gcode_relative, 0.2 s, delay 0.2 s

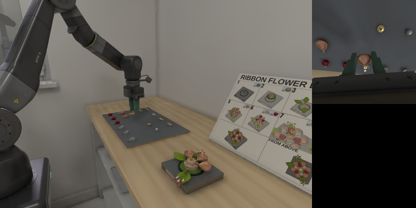R 547 194 80, 0 1 -100, 20 -98 0, 32. Base. Camera 247 -601 346, 45 85 -27, 88 -47 -1

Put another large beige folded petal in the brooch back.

G91 G1 X-2.4 Y-58.4 Z0.0 A-0.2 B0.1 C16.0 S29.3
